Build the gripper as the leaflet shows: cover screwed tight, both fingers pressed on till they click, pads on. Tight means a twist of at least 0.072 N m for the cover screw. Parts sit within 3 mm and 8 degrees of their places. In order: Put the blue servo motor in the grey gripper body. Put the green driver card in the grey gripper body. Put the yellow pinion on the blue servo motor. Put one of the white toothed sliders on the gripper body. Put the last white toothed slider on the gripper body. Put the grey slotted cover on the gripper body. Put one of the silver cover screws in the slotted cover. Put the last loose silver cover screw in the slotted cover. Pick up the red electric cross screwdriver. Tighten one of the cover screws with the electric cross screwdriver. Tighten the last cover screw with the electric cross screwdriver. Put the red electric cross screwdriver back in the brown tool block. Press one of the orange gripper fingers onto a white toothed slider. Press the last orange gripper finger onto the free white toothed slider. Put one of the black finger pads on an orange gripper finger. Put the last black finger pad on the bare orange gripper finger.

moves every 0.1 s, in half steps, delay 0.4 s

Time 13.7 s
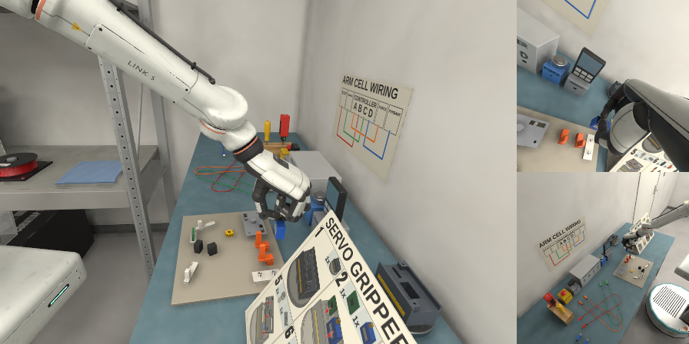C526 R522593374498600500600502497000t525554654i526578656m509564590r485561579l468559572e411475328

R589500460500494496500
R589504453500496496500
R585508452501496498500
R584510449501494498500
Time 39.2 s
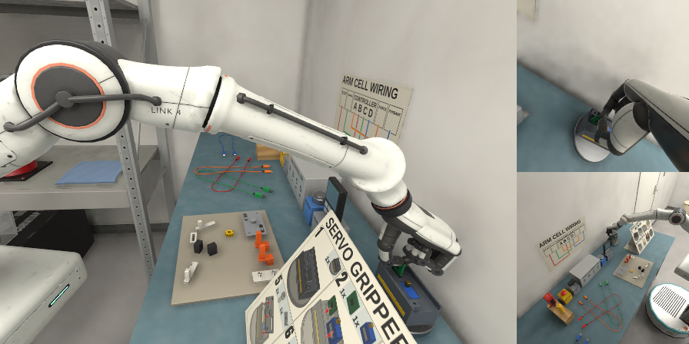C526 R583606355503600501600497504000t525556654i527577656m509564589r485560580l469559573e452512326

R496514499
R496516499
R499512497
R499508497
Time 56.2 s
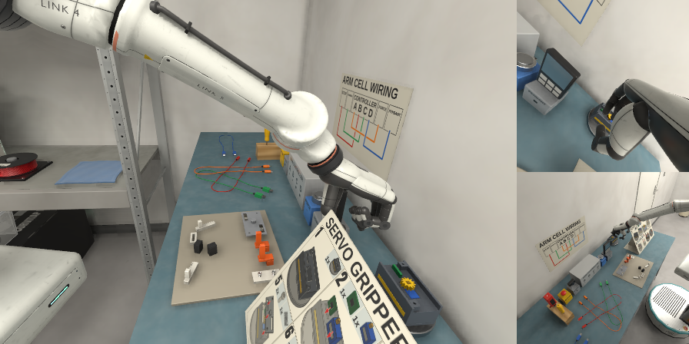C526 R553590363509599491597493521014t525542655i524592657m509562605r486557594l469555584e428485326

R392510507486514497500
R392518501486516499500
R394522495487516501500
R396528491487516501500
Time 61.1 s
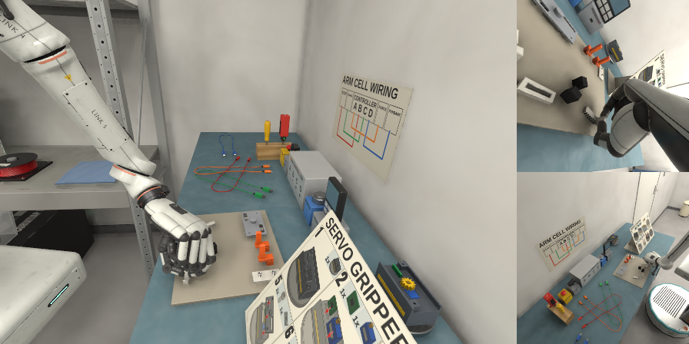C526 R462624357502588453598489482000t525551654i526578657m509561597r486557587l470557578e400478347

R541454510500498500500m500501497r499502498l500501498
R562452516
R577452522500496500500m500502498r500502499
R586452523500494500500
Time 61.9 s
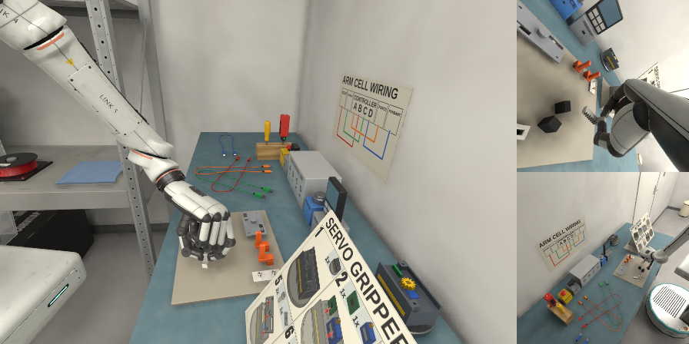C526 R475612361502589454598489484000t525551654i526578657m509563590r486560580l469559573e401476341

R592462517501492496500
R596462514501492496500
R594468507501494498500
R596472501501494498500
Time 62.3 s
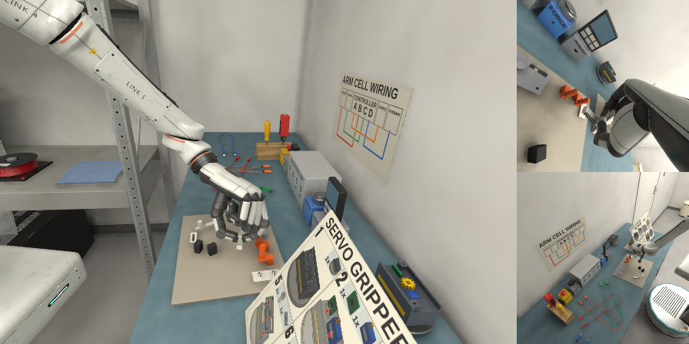C526 R495603367503589454599490488000t525551654i526578657m509564589r486560580l469559573e406477341

R600476492501492496500
R596482484501492496500
R598486474501492496500
R597492467501494496500
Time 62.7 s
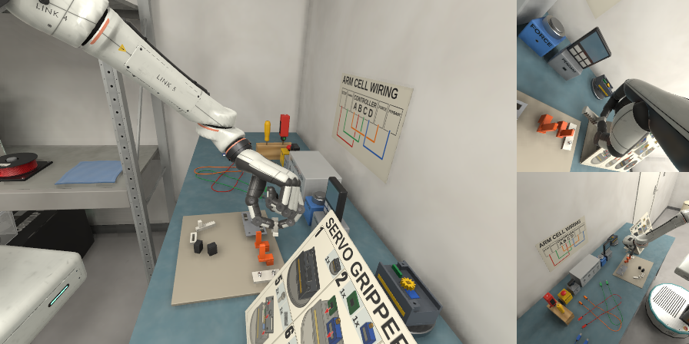C526 R516595370505589454599490492000t525551654i526578657m509564589r486560580l469559573e414481342

R595498460501494496500
R590502456501492496500
R584506449501492496500
R582510444501492496500
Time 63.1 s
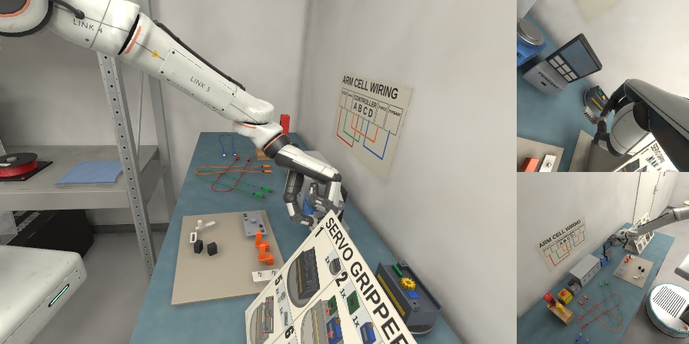C526 R539592367507589455599490497000t525551654i526578657m509564589r486560580l469559573e424487341

R583514442501492496500
R585518441501494496500
R579520445501494496500
R574522448501494496500
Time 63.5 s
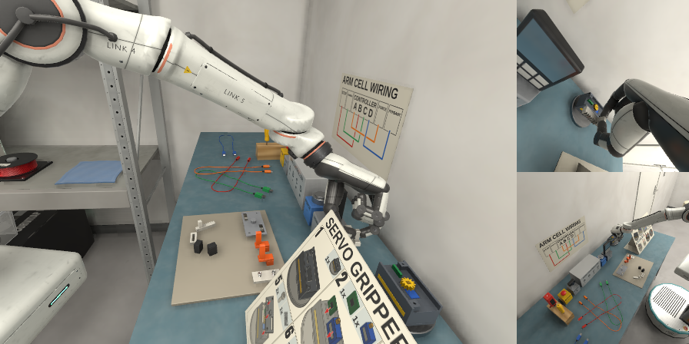C526 R560592357509589455600490502000t525551654i526578657m509564589r486560580l469559573e435495338

R562522456
R551524464501496496500
R532524478
R515524489
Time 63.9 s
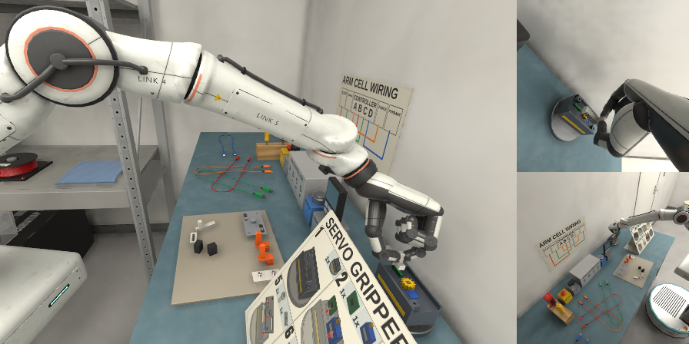C526 R579596345511589456599490506000t525551654i526578657m509564589r486560580l469559573e446506334

R504514495
hold
R498498499
R496498499501500498500
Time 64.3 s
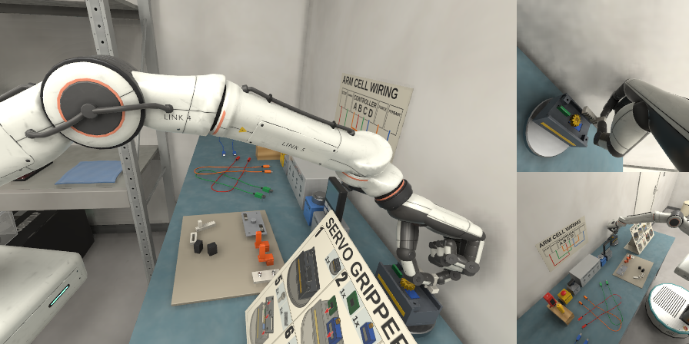C526 R590601337513589457599490508000t525551654i526578657m509564589r486560580l469559573e453517331

hold
R498498499
hold
hold
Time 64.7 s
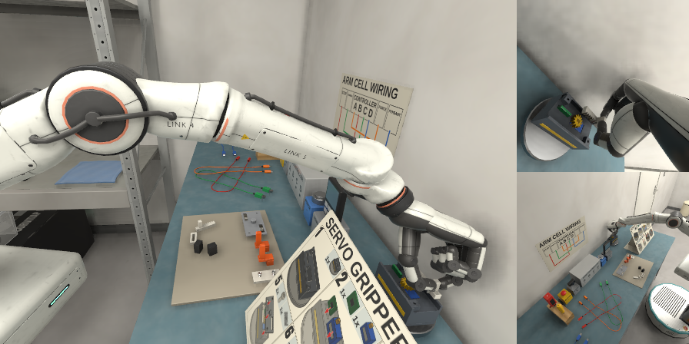C526 R591603337514589457599489509000t525551654i526578657m509564589r486560580l469559573e454518330

R496500499
R496502499
R496504499
R496504499
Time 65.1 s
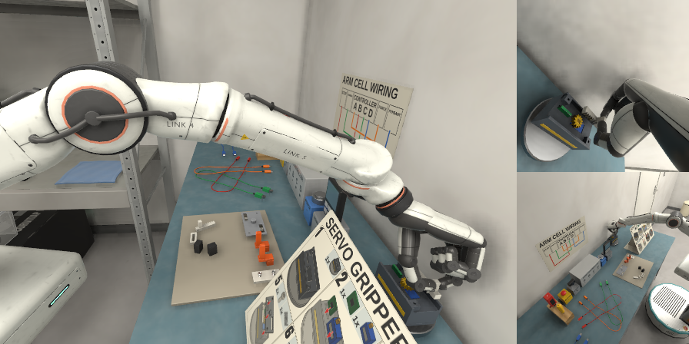C526 R591604337514589457599488509000t525551654i526578657m509564589r486560580l469559573e454518330

R496504499
R498502499
R498502499
R498504499
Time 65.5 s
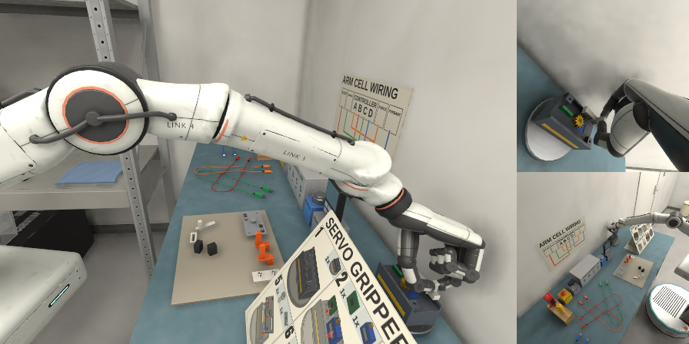C526 R591605337514589457599488509000t525551654i526578657m509564589r486560580l469559573e454518331

R497508497
R497508497
R499508497
R498508499
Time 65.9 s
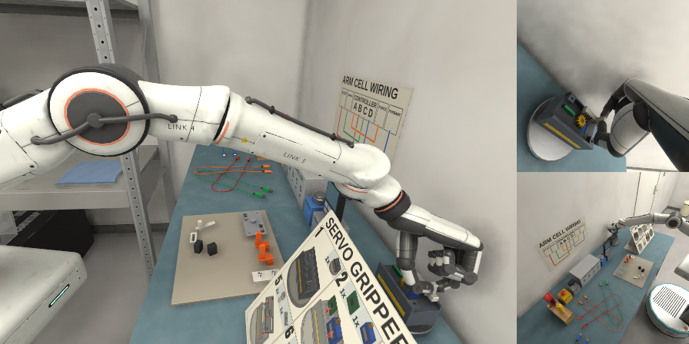C526 R591606337514589457599488509000t525551654i526578657m509564589r486560580l469559573e454519331

hold
hold
hold
hold
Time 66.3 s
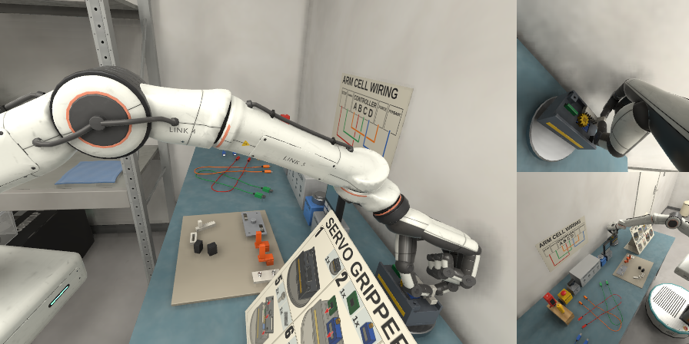C526 R591608337514589457599488509000t525551654i526578657m509564589r486560580l469559573e454519331

Rt500504498i500497498
Rt500501499i500499499
Rt500499500i500501500
Rt500498500i500501500
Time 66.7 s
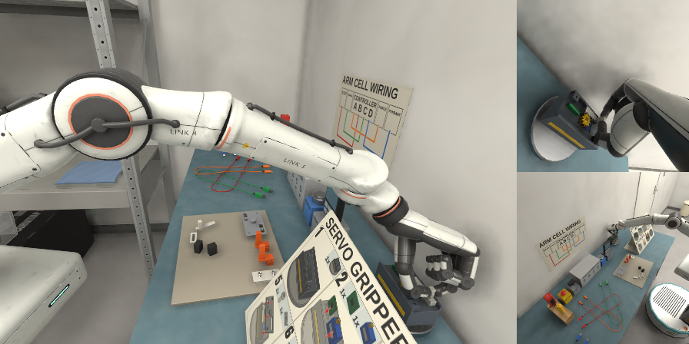C526 R591609337514589457599488509000t525551654i526578657m509564589r486560580l469559573e454520331

Rt500498500i500502500
Rt500498500i500502500
Rt501496500i500504500
Rt500498500i499505500m500499505r500498503l500499502
Rt500500501m500498510r500499505l500499505
Rt500501500m500498512r500499505l500499506
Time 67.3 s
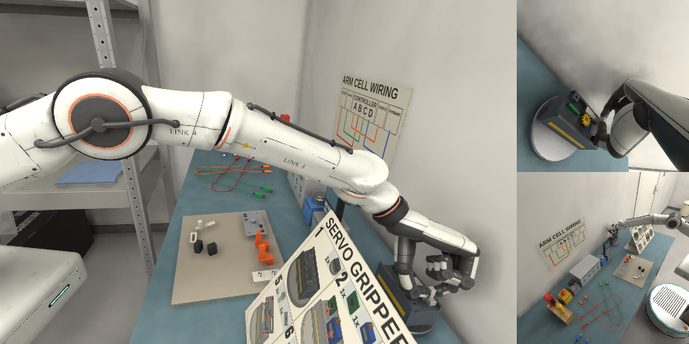C526 R591609337514589457599488509001t524549654i526580657m509564589r486560580l469559573e454520331

Rt500501500m500500509r500499509l500499503
Rm500500506l501497505
R497494497r500499507l501498504
R496476499m499500503l501498504
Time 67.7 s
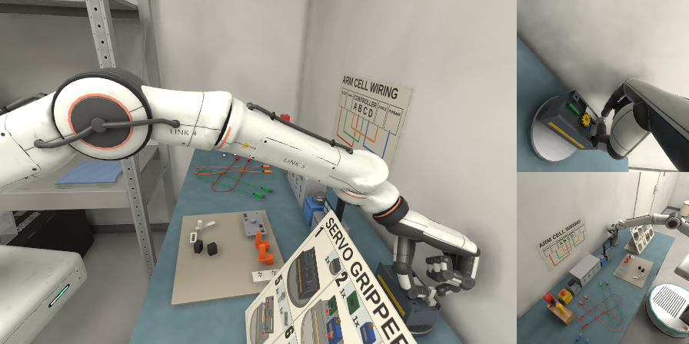C526 R591609337514589457599488509006t524547655i525585657m509562594r486559583l469558575e454520331

R490454503500498500500l501500503
R468444515500494500500
R443446525502488501500
R427454532505478504500
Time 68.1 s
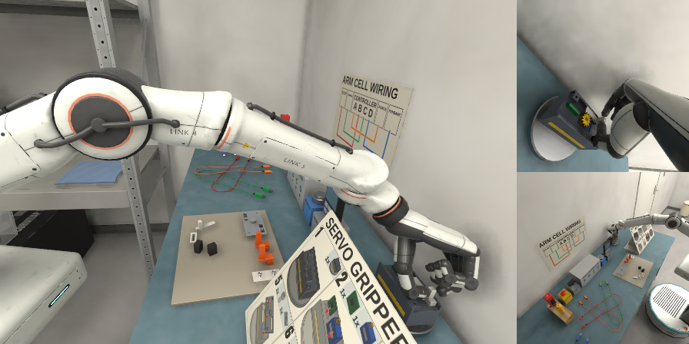C526 R591608337514589457599488509005t524548655i525586657m509561604r486557593l469556582e454519331

R422462534507472505500
R425468533507468505500
R427474534508466507500
R433480529507468509500
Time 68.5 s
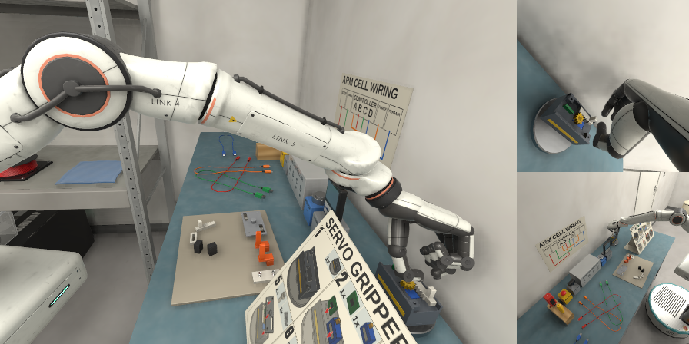C526 R585598341517589458598488514005t525548655i525586657m509561605r486557594l470555584e448508330

R438484527507472509500
R446488524508476507500
R453492520506480507500
R459496518506480507500i501500500
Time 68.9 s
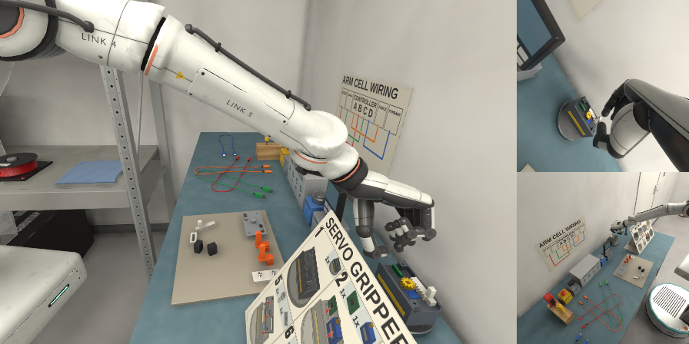C526 R569591349524591467592489536005t524548655i525586657m508561605r486557594l470556584e435491327

R461496517506482507500
R461496517504484506500
R463496518505482504500i499499499
R463498518505482504500
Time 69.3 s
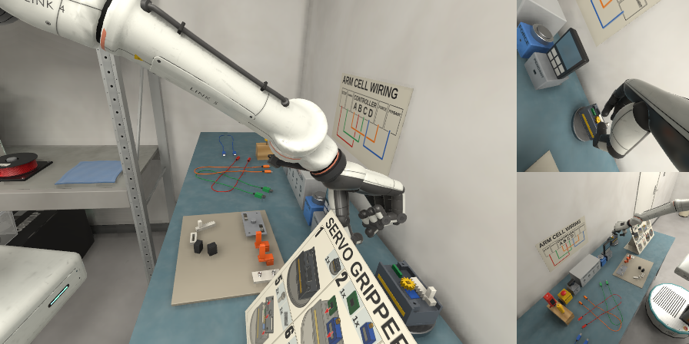C526 R557588356526593475583491555005t524548655i525586657m508561605r486557594l470556584e425482323

R463496518504482506500
R457498522504478506500
R447502526506474507500
R434504530505470509500
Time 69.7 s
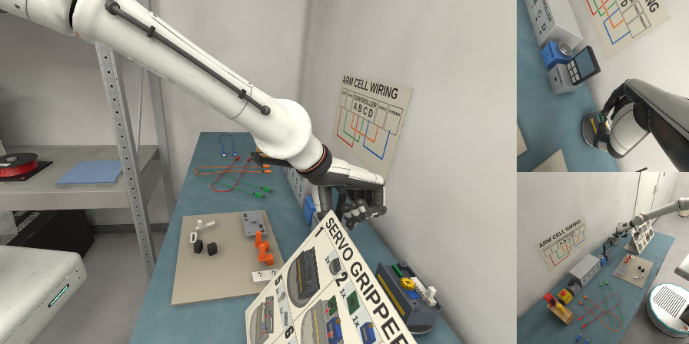C526 R550588359527594480577492564005t524548655i526586657m508561605r486557594l470556584e422480322

R431504533505466509500
R431508533505464510500i501500500
R431512533505464510500
R430514535505464510500
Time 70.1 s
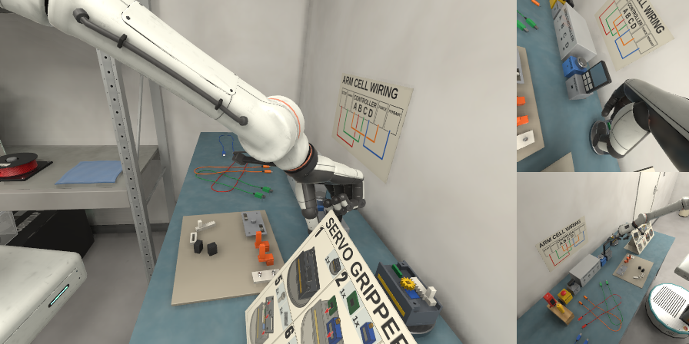C526 R538588366526596487563493577005t524548655i525586656m508561605r486557594l470556584e417477321

R429518534502466512500
R429520534502466512500i499500500
R430522535502464512500
R430522535500464511500
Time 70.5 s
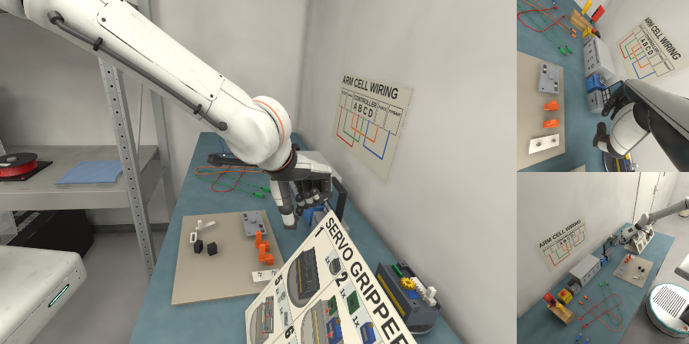C526 R525590373524597495544494590005t524548655i526586656m508561605r486557594l470556584e414475320

R430522535500464511500
R430522535500464511500
R432522536498464510500
R430522537497464512500
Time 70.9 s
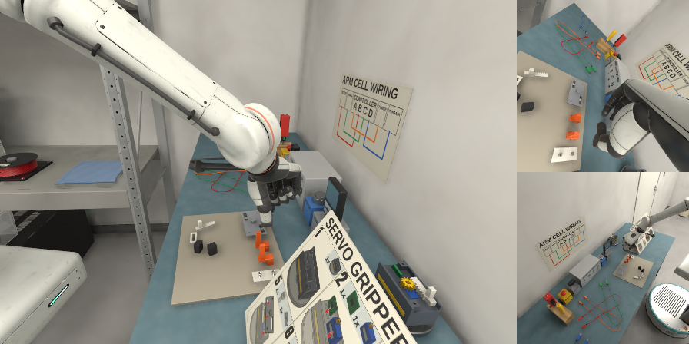C526 R510595381518598501519496598005t524548655i526586656m508561605r486557594l470556584e414475321

R432524538497466512500
R432524536498466510500
R430524537496464509500
R430526537496464509500
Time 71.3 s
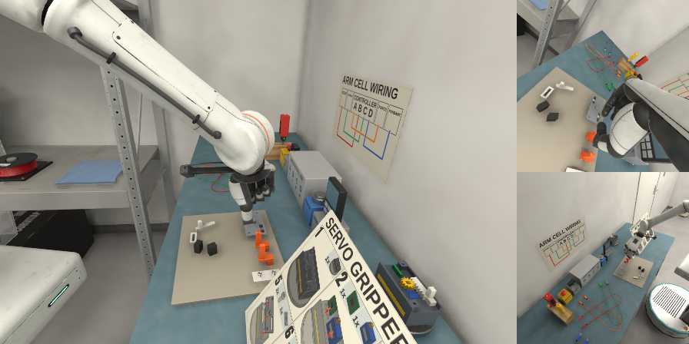C526 R495600390511599503492497600005t524548655i525586656m508561605r486557594l470556584e416477324

R429530539496466509500
R430534537495472507500
R436534533496480505500
R449532525499490504500
